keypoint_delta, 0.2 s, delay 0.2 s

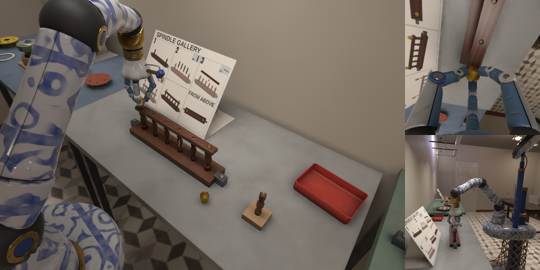R -194 469 744, 1 100 0, -82 1 -57, 20, tips 0 -18 147, 17 10 146, -15 9 146. Base. Camera 616, 2 64 77, 100 -3 0

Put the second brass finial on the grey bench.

R501497500470500503528500498t500515493i483488490m520490488 B500500500
